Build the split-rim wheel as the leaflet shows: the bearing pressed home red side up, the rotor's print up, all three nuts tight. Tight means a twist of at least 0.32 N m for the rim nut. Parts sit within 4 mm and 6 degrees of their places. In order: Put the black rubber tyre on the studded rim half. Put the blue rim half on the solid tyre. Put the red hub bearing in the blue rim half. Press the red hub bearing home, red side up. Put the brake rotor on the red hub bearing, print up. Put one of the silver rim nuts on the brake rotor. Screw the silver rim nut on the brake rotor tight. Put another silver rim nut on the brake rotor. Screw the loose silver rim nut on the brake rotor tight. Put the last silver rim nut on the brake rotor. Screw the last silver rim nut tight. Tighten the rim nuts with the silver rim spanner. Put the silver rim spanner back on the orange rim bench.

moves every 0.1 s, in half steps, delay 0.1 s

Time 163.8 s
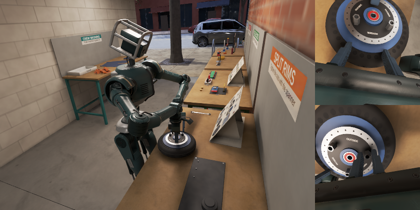C525 R518668480501600500511500401019e473600420 L521670510490567426401501515070e547619622

R503500499500450500500
R502500501500508500500e504496502
R500500500500558500500e500500500
R500500500500592500496
R501500498499612502500
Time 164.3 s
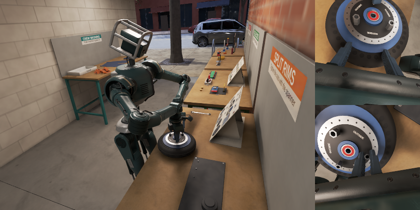C525 R518668480501600500513499401013e473600420 L521670510490567426401501515070e547619622

R501500498501618503500
R501500498500620500500
R501500498500622500500
R501500498500622500500
R501500498500620500500e497508501
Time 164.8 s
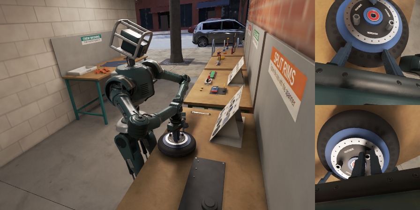C525 R518668480501600499417500444012e472605421 L521670511490567426401501515070e547619622

R501500498500620500500
R501500498500622500500
R501500498500622500500
R501500498500620500500
R501500498502620501500
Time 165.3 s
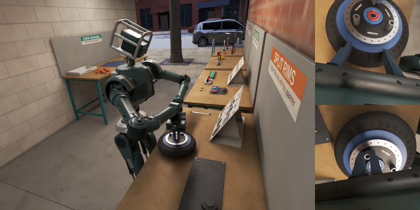C525 R518668480501600499414501550012e471608421 L521670511490567426401501515070e547619622

R501500498502620501500
R501500498500620500500
R501500498499622502500e497510501
R501500498499622502500
R500500500499620502500
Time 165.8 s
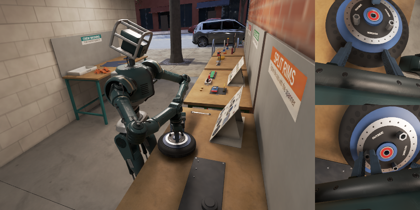C525 R518668480501600500508500600012e470613422 L521670511490567426401501515070e547619622

R500500500500620500500
R500500500500620500500
R500500500502620501500
R500500500502620501500
R500500500500614500500
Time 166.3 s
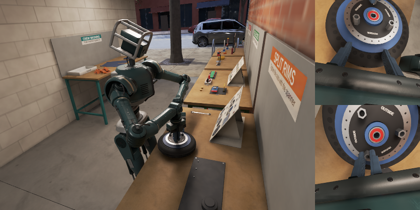C525 R518668480501600499593499537012e468618424 L521670511490567426401501515070e547619622

R500500500500572500500
R500500500502526501500
hold
hold
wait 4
R500500500500484500510
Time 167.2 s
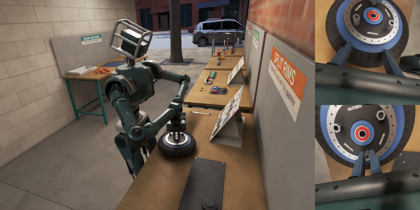C525 R518668480501600499600499494012e467620424 L521670510490567426401501515070e547619622

R500500500500462500507e504486495
R500500500500426500500
R500500500500396500500
R500500500500384500500
R502500501500380500500
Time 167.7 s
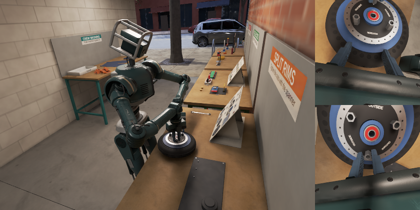C525 R518668480501600499585499553019e468616423 L521670510490567426401501515070e547619622

R503500499500380500500
R502502501500380500500
R500502500500378500500e507476494
R501500498500378500500
R501500498500380500500
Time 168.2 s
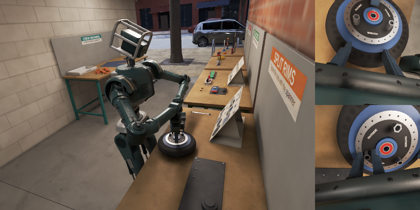C525 R518668480501600499489501599019e470611422 L521670510490567426401501515070e547619622

R500500500500380500500
R502500501500378500500
R503500499500378500500
R501502498500380500500
R501500498500380500500e504478495
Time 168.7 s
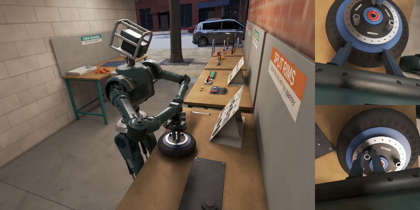C525 R518668480501600499406501533019e471607421 L521670511490567426401501515070e547619622

R500500500500380500500
R502500501500380500500
R500500500500378500500
R500500500500378500500
R500502500500380500500
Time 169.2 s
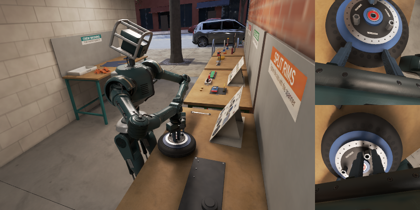C525 R518668480501600499430500429019e473603420 L521670510490567426401501515070e547619622

R502502501500380500500e508482501
R503500499500380500500
R503500499500386500489
R501500498500412500500
R500500500500450500500
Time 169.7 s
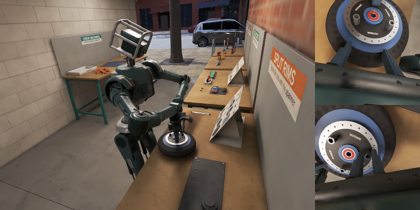C525 R518668480501600499529499404014e474599420 L521670510490567426401501515070e547619622

R500500500500506500500
R500500500500556500500
R500500500500594500500
R500500500502612501496
R500500500502618501500e497508501
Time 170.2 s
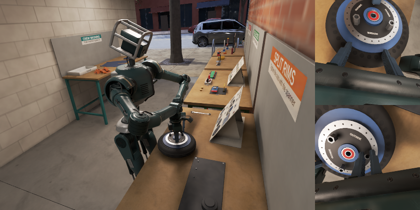C525 R518668480501600499492499400013e473601420 L521670510490567426401501515070e547619622

R500500500499620502500
R500500500501622503500
R500500500502622501500
R501500498500620500500
R501500498500620500500
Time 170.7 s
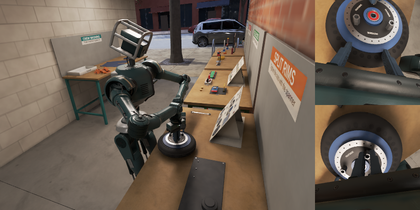C525 R518668480501600499407501463013e472605421 L521670510490567426401501515070e547619622

R501500498500622500500
R501500498500622500500
R498500499500620500500e496510500
R498500499500620500500
R498500499501620503500
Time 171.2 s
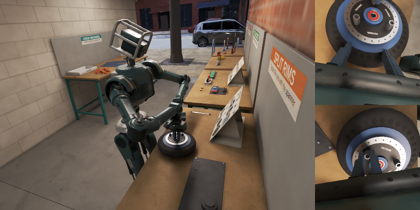C525 R518668480501600499427501568013e471609421 L521670510490567426401501515070e547619622

R498500499501620503500
R498500499500622500500
R498500499500622500500
R498500499501620503500
R498500499501620503500
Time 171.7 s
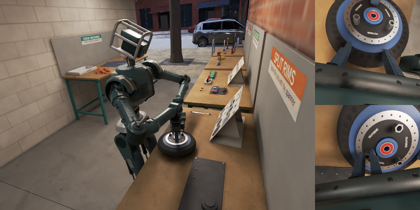C525 R518668480501600499530500595012e469614422 L521670510490567426401501515070e547619622

R497500501499620502500e495514502
R497500501500620500500
R499500502502620501500
R499500502501612503500
R499500502502572501500
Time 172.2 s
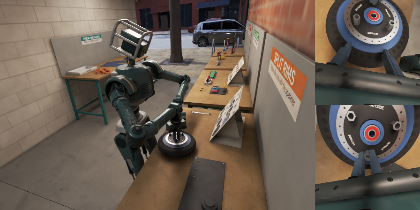C525 R518669480501600499599499515012e468619424 L521670510490567426401501515070e547619622

hold
hold
hold
R499500502500484500510
R499500502500462500507
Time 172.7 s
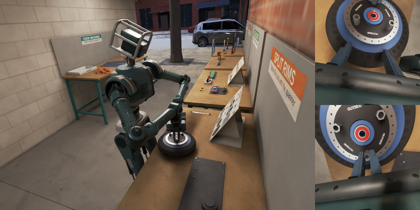C525 R518669480501600499600499495013e467620424 L521670510490567426401501515070e547619622

R500500500500426500500
R503500499500396500500
R503502499500382500500e508474492
R501502498500380500500
R501500498500380500500
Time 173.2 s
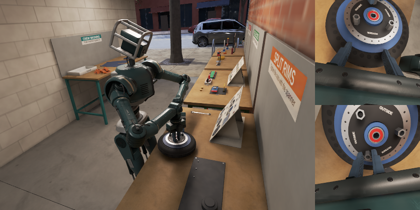C525 R518669480501600499571500571019e469615422 L521670511490567426401501515070e547619622

R500500500500378500500
R502500501500380500500
R502500501500380500500
R503500499500378500500
R501502498500378500500e506478496
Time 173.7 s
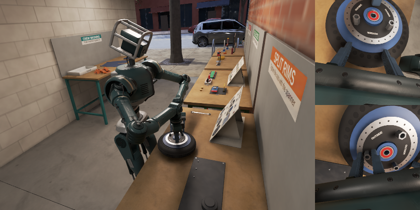C525 R518668480501600499467501594019e470611422 L521670510490567426401501515070e547619622

R500500500500380500500
R500500500500380500500
R500500500500380500500
R501500498500380500500
R503500499500378500500
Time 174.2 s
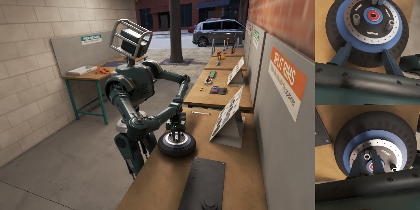C525 R518668480501600499401501512019e472606421 L521670510490567426401501515070e547619622

R502502501500378500500e509480500
R500500500500380500500
R500500500500380500500
R501500498500380500500
R500500500500378500500
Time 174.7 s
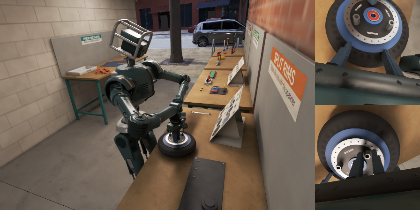C525 R518669480501600499447500415019e473602420 L521670510490567426401501515070e547619622

R502500501500378500500
R502502501500384500489
R501502498500414500500e504484500
R501500498500452500500
R500500500500506500500
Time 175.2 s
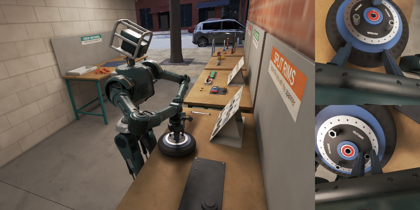C525 R518669480501600500538499407013e474598420 L521670510490567426401501515070e547619622

R502500501500556500500
R502500501500592500496
R502500501500612500500
R502500501502620501500
R500500500502622501500
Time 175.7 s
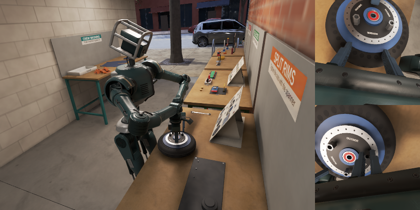C525 R518669480501600499471500404013e473602421 L521670510490567426401501515070e547619622

R501500498500620500500
R501500498500620500500e497510501
R501500498502620501500
R501500498502622501500
R501500498499622502500
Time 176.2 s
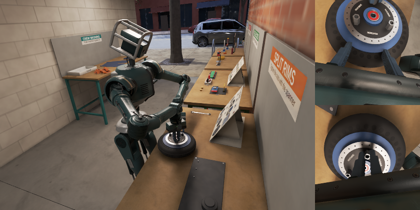C525 R518669480501600500401501485013e472606421 L521670511490567426401501515070e547619622

R501500498499620502500
R499500497500620500500
R499500497500620500500
R498500499499622502500e496510500
R498500499499622502500
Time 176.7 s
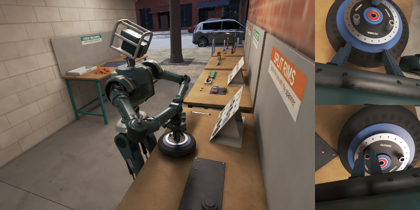C525 R518669480501600499444501583012e470610421 L521670511490567426401501515070e547619622

R498500499502620501500
R498500499502620501500
R498500499501620503500
R498500499501620503500
R497500501501620503500
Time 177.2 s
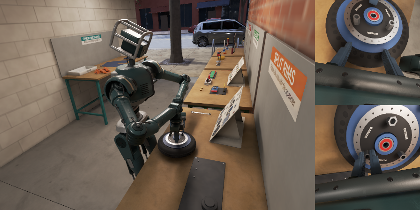C525 R518669480501600499550500586012e469615423 L521670511490567426401501515070e547619622

R497500501499620502500
R499500502499620502500e498514504
R499500502502612501500
R499500502502572501500
hold
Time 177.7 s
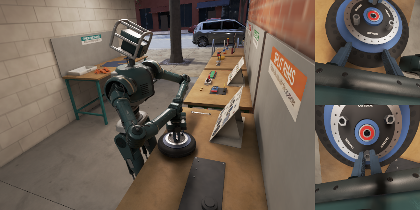C525 R518669480501600499600499499012e467619424 L521670510490567426401501515070e547619622

hold
hold
R499500502500484500510
R499500502500462500507
R500500500502426501500
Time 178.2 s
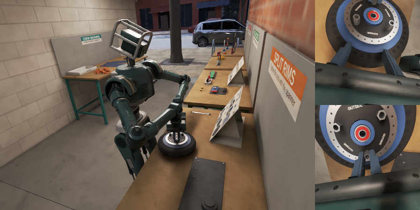C525 R518669480501600499600499502018e468619424 L521670510490567426401501515070e547619622

R501500498502396501500
R503500499500382500500
R502500501500380500500
R500502500500378500500e507476494
R500502500500378500500
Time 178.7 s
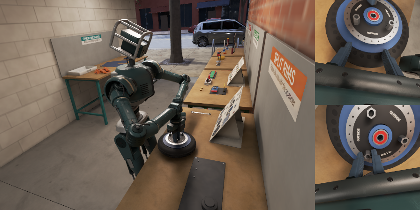C525 R518669480500600500554500584019e469614422 L521670511490567426401501515070e547619622

R501500498500380500500
R502500501501380498500
R503500499501378498500
R501500498500378500500
R500500500500380500500
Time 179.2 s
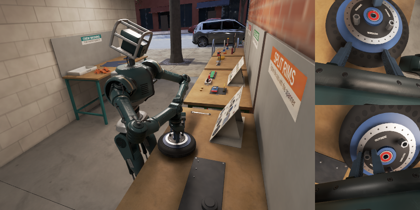C525 R518669480501600500447501585019e470610421 L521670510490567426401501515070e547619622

R500500500500380500500e508478497
R500502500500380500500
R503500499500378500500
R503500499500378500500
R500500500500380500500
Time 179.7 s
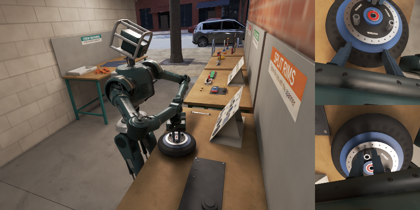C525 R518669480501600499401501488019e472605421 L521670510490567426401501515070e547619622

R500500500500380500500
R502500501500378500500e507480499
R503502499500380500500
R501502498500380500500
R500500500500380500500
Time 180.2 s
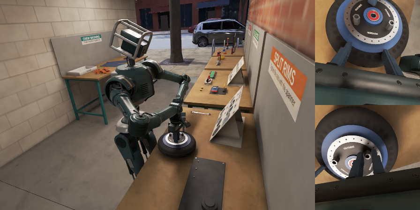C525 R518669480501600499467500406019e473601421 L521670511490567426401501515070e547619622

R500500500500384500489
R502500501500412500500
R502502501500450500500
R500502500500506500500
R500502500500556500495e500500500
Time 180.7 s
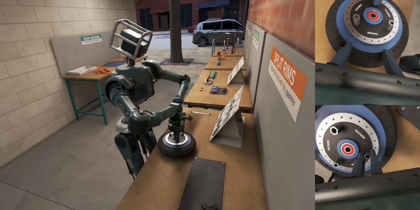C525 R518669480501600499540499408013e474599420 L521670510490567426401501515070e547619622

R500502500502590501500
R500502500502608501500
R500502500500616500500
R503500499500616500500
R503500499500616500500
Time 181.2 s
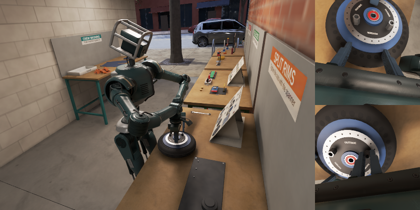C525 R518669480501600499453500412013e473602421 L521670511490567426401501515070e547619622

R501500498500618500500
R501500498500618500500
R501500498500618500500e496510500
R501500498502616501500
R501500498502618501500
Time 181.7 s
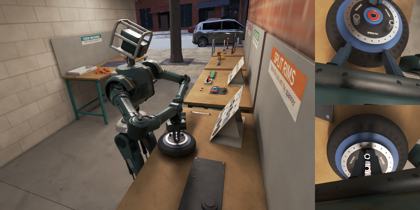C525 R518669480501600499400501501012e472606421 L521670511490567426401501515070e547619622

R499500497500618500500
R499500497499618502500
R499500497499616502500
R498500499499618502500e497512501
R498500499499618502500
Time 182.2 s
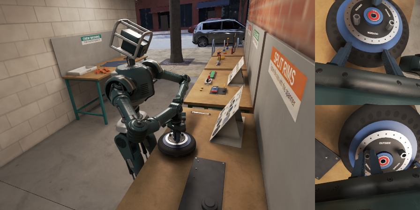C525 R518669480501600499455501589012e470611422 L521670511490567426401501515070e547619622

R498500499501616503500
R498500499502616501500
R498500499500616500500
R498500499499616502500
R497500501501618503500
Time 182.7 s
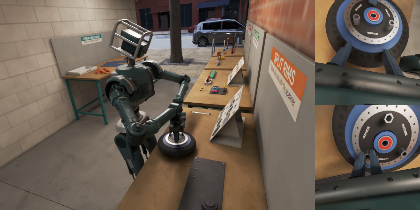C525 R518669480501600499558500581012e469616423 L521670511490567426401501515070e547619622

R497500501500618500500e496514505
R499500502499610502500
R499500502501584503500
R499500502502556501500
R500500500500530500500
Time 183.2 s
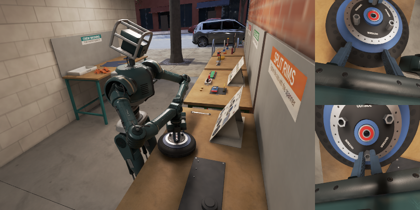C525 R518669480501600499600499503014e468620424 L521670510490567426401501515070e547619622

hold
hold
R501500498500500500510 L501506503
R501500498500500500508 L502496505
L509478515507494499500
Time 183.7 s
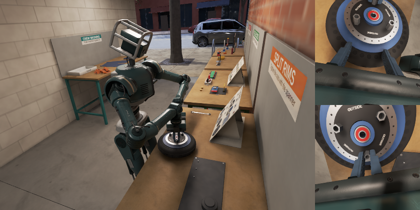C525 R518669480501600499600499494020e467620424 L521670511490568427401501514070e547619622

L520460529510486498500
R499492502 L536468557515474500500
R497484501502502501500 L550486585522464501475
R496472500507506499500 L561504605527458503500
R491466496516512498540 L566512612529454504500
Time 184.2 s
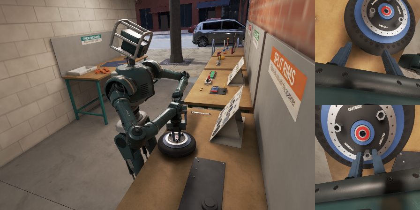C525 R517666480501600500600499493022e467618423 L530664526505577437400501493066e544611635

R479476493533524495540 L565518616528454506500
R469490491548536491540 L562518617527454508500
R468500488551540488536 L562518617526454511500
R473508488550538485500 L562516617525454513500
R476514489545534483500 L561518619524454515500
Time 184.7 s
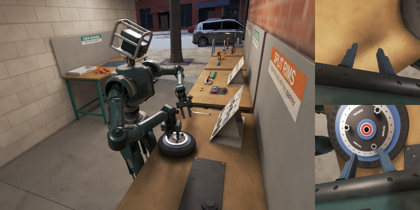C525 R511663477514593534594499466057e438612415 L548668557520591464413500451045e533602652

R481518489539532482500 L559518618523456517500
R485520489532528481500 L558516617522456519500
R487522490528526482500 L557514615520454520500
R491526491520520485500 L554514611517456521500e485480513
R494528493512512492500 L551514603514460522500
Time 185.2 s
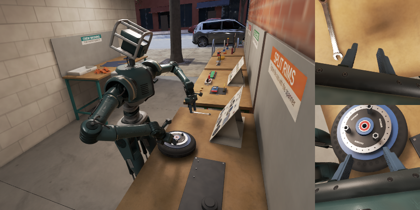C525 R506668475539574554581499442070e420600415 L564673588513599490441499420045e526596659

R498528495506504496500 L539510581512468516500
R500526500 L523506552509480510500
R499520502 L511502525504490506500
R500512500
R500514500
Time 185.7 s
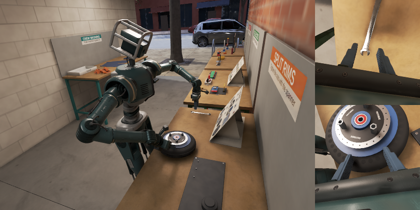C525 R505673474544570556580499440070e420602415 L572675604502600498459499409045e525595659

L501502498
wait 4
L501500498
hold
hold
L501508498
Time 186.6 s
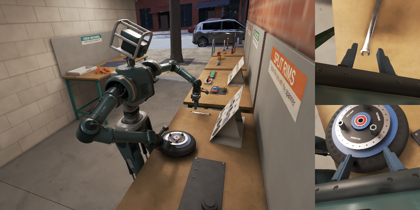C525 R506673474544570557580499439070e420602415 L572675604502600498459499409045e525595659

L502520496501502498483
L503532497
L503540497500502500500
L503538499500502500500
L502532501
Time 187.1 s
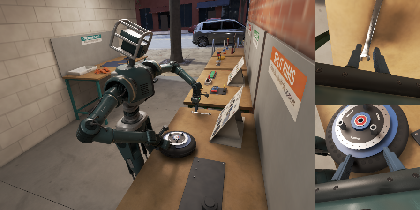C525 R506673474544570557580499439070e420602415 L572683603503600498457500410028e528598657

L501522498
L501512498
L501504498
L500502500
L500500500500500500472
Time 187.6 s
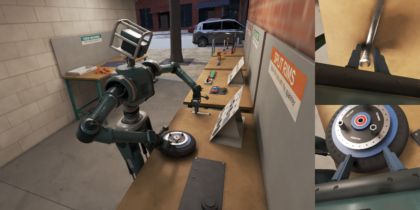C525 R506673474544570557580499439070e420602415 L572687603503600498457500410028e528599656

hold
L501500498
hold
hold
hold
L501494498
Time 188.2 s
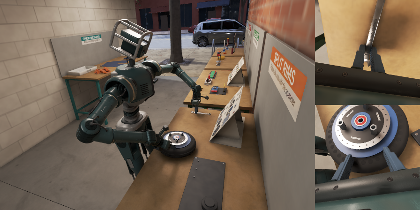C525 R506673474544570556580499439070e420602415 L572687603503600498457500410014e528599656

L498486495500498500500
L489476480500492500500
L479470458500486500500
L464466432500476500500
L452466411500466500500
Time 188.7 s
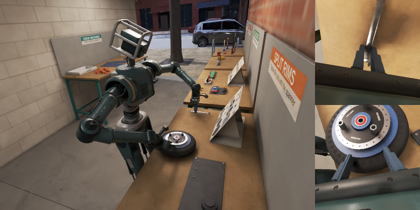C525 R506673474544570556580499439070e420602415 L567680595503600498467499405014e529599656

L446466400500462500500
L443466396500462500500e545516452
L445468397500462500500e552514442
L445468397499460502500
L443468396499460502500
